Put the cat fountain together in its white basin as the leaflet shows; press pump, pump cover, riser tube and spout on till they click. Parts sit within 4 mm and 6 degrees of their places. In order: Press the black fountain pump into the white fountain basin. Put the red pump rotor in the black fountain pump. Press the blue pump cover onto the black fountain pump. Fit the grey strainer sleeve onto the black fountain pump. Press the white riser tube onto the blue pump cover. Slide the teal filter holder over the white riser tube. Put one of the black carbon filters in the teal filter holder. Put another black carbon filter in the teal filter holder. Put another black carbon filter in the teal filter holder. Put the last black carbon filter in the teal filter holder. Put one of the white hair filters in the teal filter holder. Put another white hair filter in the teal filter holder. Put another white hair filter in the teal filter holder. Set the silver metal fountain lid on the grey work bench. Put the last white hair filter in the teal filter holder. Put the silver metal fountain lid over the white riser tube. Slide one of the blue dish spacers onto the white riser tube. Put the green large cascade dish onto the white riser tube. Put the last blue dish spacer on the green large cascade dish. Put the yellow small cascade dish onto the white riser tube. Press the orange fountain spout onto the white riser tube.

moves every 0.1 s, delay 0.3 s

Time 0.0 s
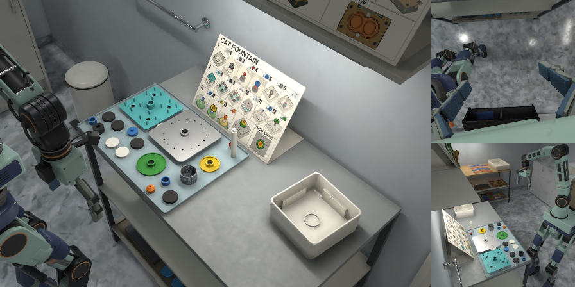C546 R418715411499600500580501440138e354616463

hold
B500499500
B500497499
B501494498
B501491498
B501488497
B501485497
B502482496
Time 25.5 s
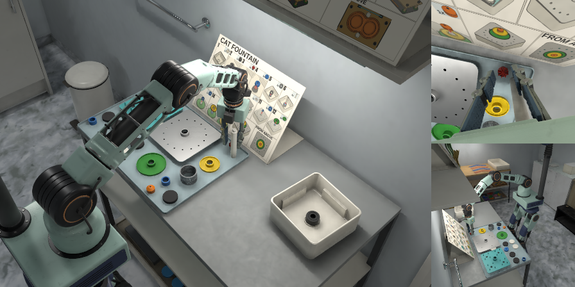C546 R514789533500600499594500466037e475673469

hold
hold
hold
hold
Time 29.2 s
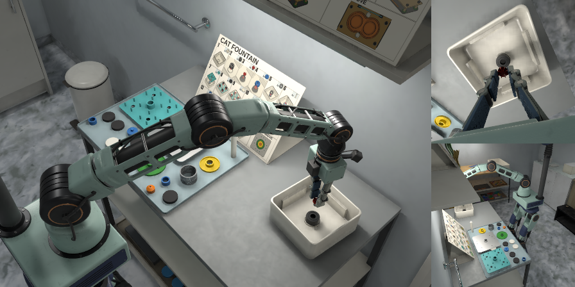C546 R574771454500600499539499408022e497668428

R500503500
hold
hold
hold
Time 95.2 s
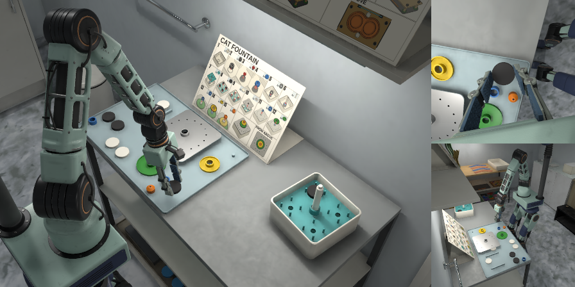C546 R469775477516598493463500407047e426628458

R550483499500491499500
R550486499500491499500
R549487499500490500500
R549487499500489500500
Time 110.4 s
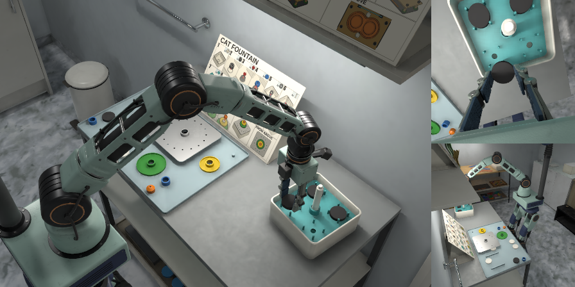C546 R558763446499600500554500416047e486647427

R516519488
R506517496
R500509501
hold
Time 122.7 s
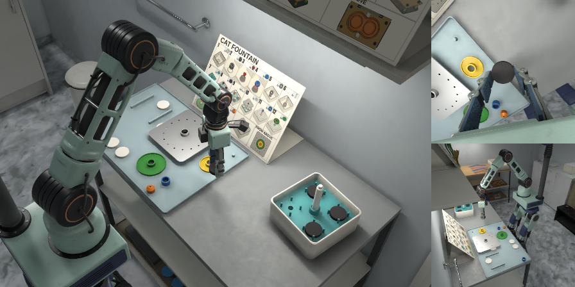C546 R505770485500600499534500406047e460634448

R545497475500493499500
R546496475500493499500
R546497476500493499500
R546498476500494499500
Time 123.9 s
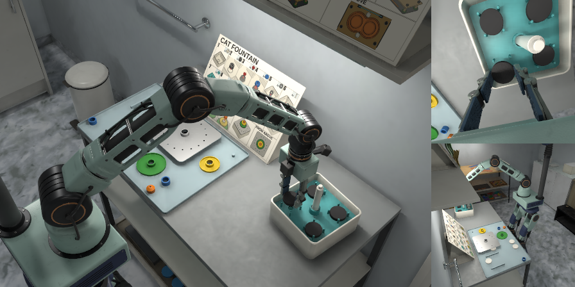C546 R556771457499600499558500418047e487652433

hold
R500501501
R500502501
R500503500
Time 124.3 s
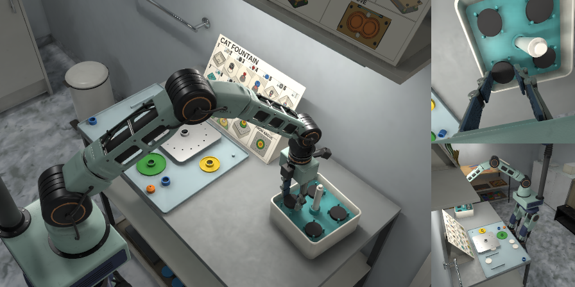C546 R556772457500600499558499418047e487652434

R500504500
R500505500
R500506500
R500506500
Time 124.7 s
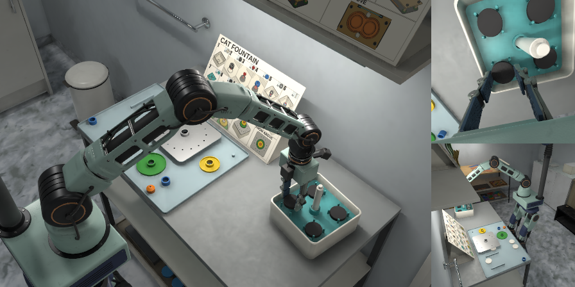C546 R557773457500600499558499418047e488653434

R500506500
R500505500
R500505500
R500505500
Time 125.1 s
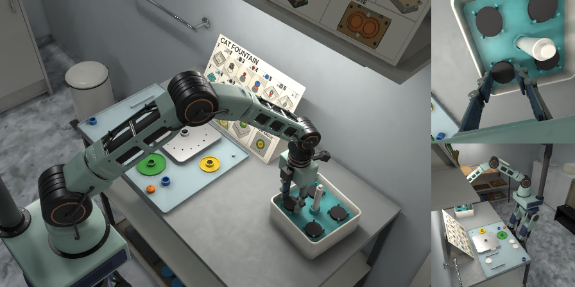C546 R556776457500600499558499418047e489655434

R500506500
R500506500
hold
hold
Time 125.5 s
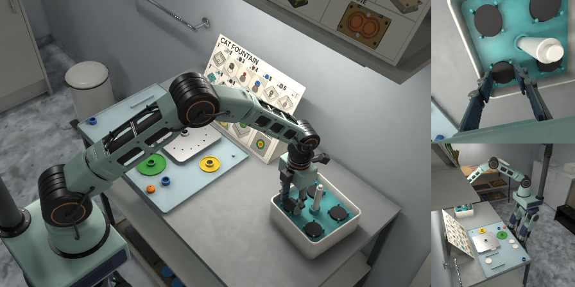C546 R556778457500600499558499418047e489656434

hold
R500500500500500500510
R500500500500500500506
hold
hold
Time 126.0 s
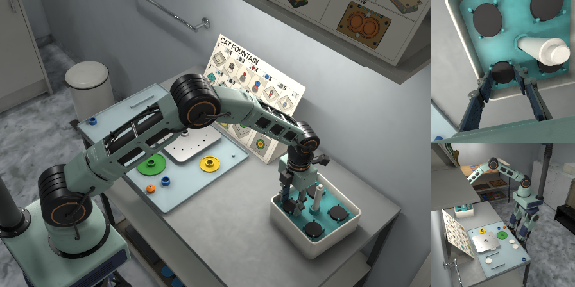C546 R556779457500600499558499418048e489656434

R499496501
R500486501
R497474502
R490464505500501500500
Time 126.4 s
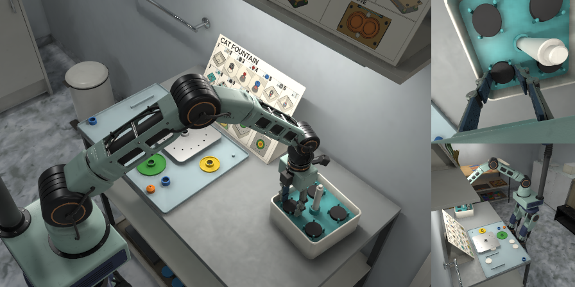C546 R557779457500600499558499418053e489656434

R478467510500502501500
R464481517500504501500
R455495523500505500506
R451501524500506500500
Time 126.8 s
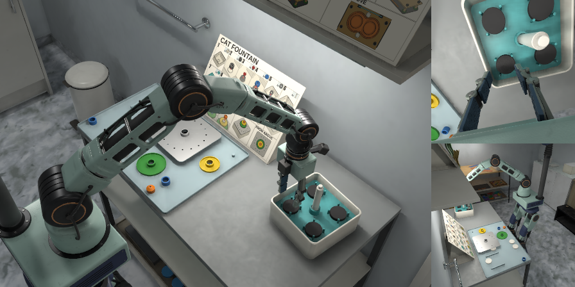C546 R552765460500600499556500417053e483647434

R451504523500506501500
R452507523500507501500
R452508524500507501500
R452508524500507501500
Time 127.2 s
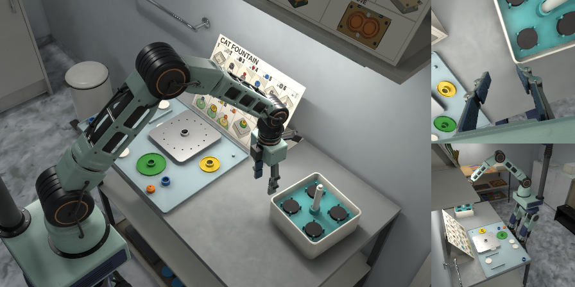C546 R531765470500600500549500413059e471637439

R451508524500508501500
R452508523500508500500
R452508523500508500500
R452508523500508501500
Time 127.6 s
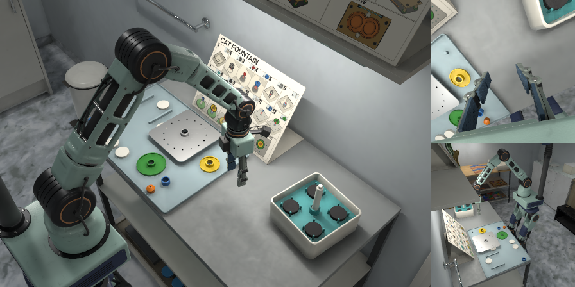C546 R510768480500600500539500408059e461633446

R452508524500508501500
R452508524500508501500
R451508524500508501500
R453508523500508500500
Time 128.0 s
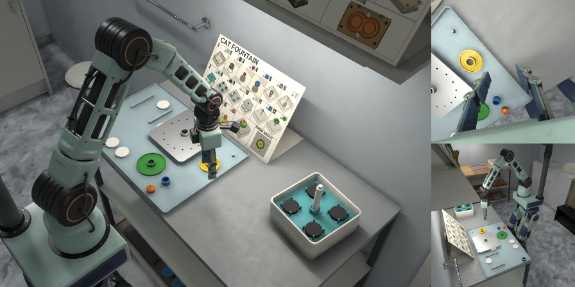C546 R489772491500600499527499404059e451632453

R453508523500508500500
R452508523500508501500
R452508524500507501500
R452508524500507500500
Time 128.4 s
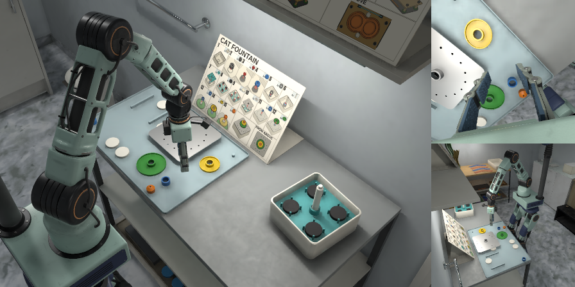C546 R468775501501600499515499401059e439633461

R452508523501507500500
R452508524501507500500
R453508524500506500500
R451509523500506501500
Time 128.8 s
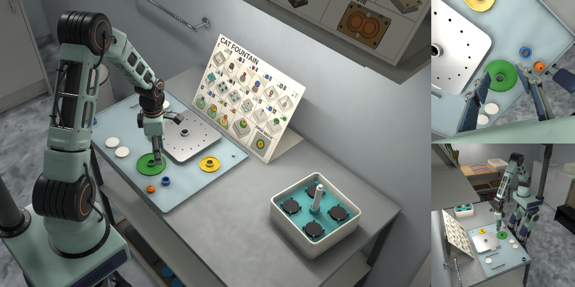C546 R447779512501600499503499400059e426636468

R454508523501505501500
R460506520501504500500
R468506515500503500500
R480506510
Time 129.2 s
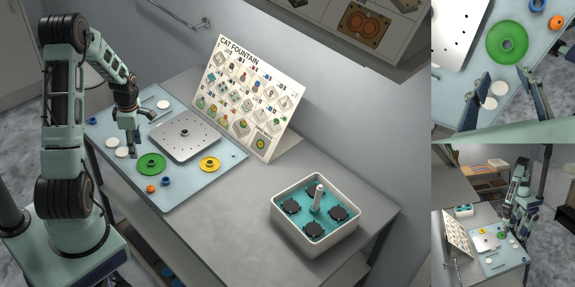C546 R427783522501600499494499400059e413641473

R490505505
hold
R499501500
hold
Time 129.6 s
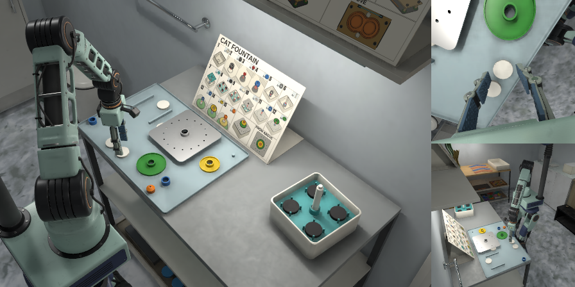C546 R417785527501600499491499400059e406644476

hold
R500505500
R500510500
R501514500
R501514501
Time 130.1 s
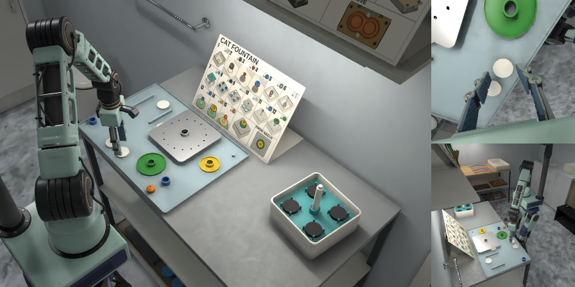C546 R417785527501600499492499400059e407645476

R500511500
R500507500
R500503500
hold
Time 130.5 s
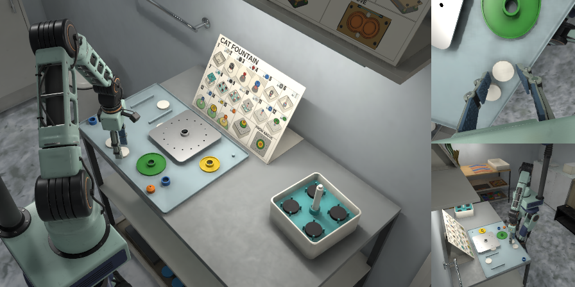C546 R417791527501600499492499400059e407649479

hold
R500500500500500500479
hold
hold
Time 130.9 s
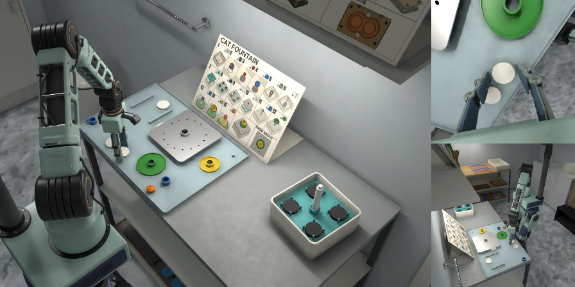C546 R417793527501600499492499400059e407649480

hold
hold
hold
hold
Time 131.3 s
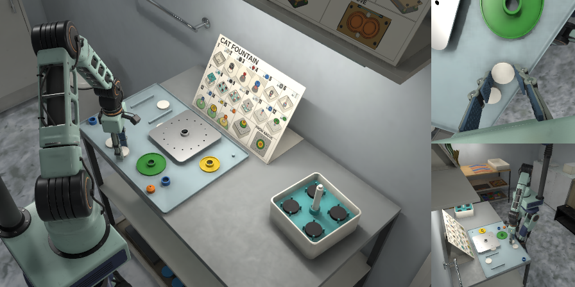C546 R417793527501600499492499400047e407649480

hold
R500490500
R502480500
R516472499500499500500
R532471497500497500500
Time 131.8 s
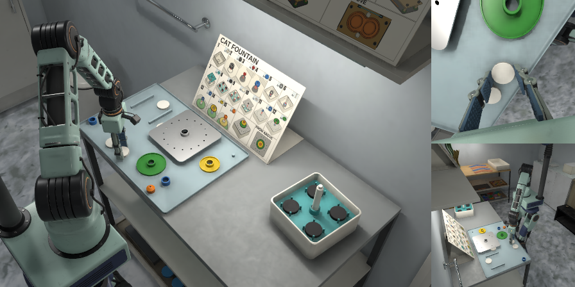C546 R417791527501600499492499400047e407648479

R545477496500496501500
R550486496499495500500
R553491496499495500500
R554494495500495500500
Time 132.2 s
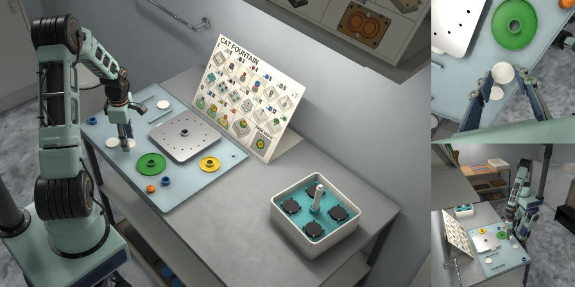C546 R429780526500600500495500400047e414640473

R554496494500494500500
R554496493500493499500
R554496492500493499500
R553496489500494499500
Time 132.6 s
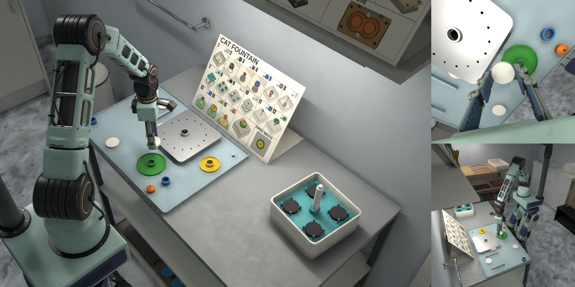C546 R452776524500600499504499400047e428640472

R553496487500493500500
R552496486500493500500
R552496484500493500500
R551496482500493499500
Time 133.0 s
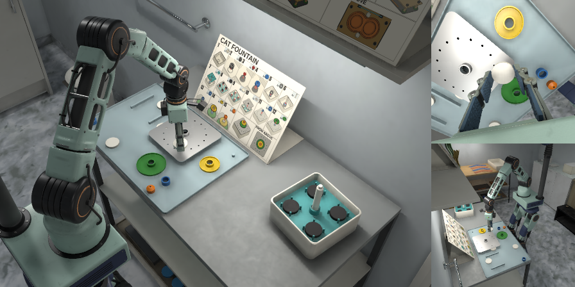C546 R476775519500600499515499401047e441641469

R551495480500493499500
R550495479500492499500
R550496478500492500500
R549496476500493500500
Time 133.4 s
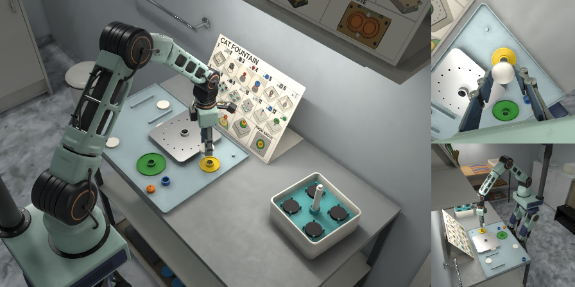C546 R498773511500600499525499403047e454643464

R549496476500493499500
R548496476500493499500
R548496477500493500500
R549496476500493500500
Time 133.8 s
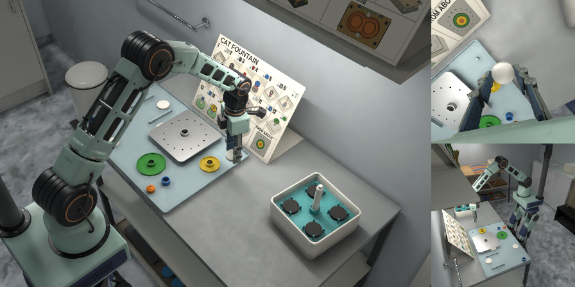C546 R520771501500600499536499407047e466646458

R549496476500493499500
R548496476500494499500
R548496476500495499500
R549497476500495499500
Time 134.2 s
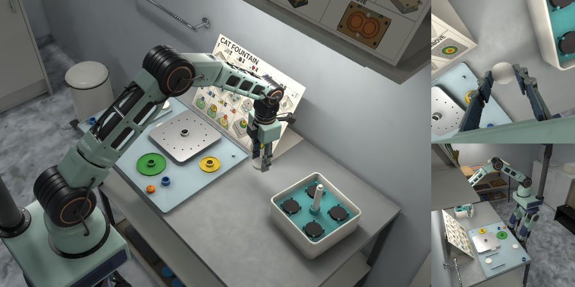C546 R541769490499600498546499411047e477652451

R549498476500495499500
R548499477500495500500
R543502480500496500500
R536506483500497499500
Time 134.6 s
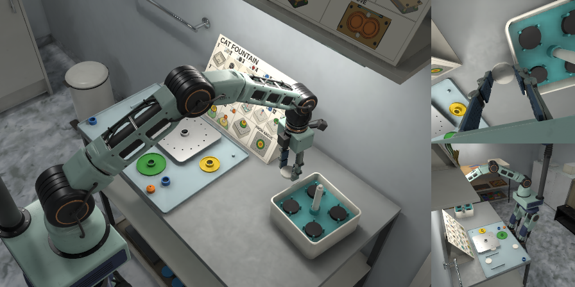C546 R562768479500600498553499415047e489664445

R522511490
R509514496
R502509500
hold
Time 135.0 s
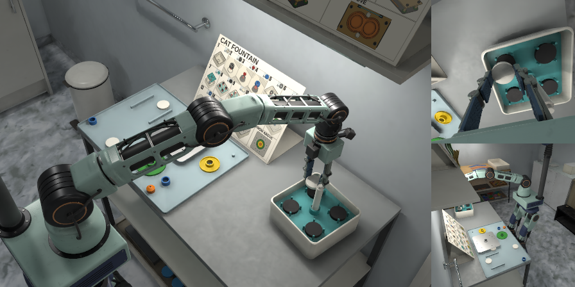C546 R577770472499600498557499418047e497681441

R500500500
hold
hold
R500501500
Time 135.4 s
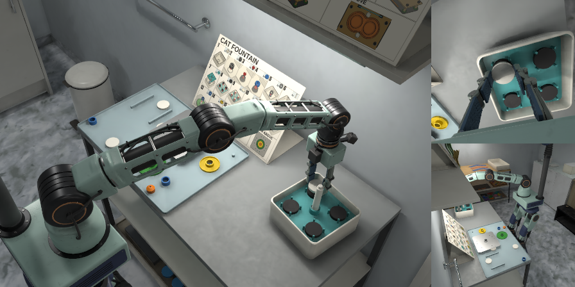C546 R577773472500600498557499418047e498683441

R500503500
R500505500
R500505500
R500505500
R500506500
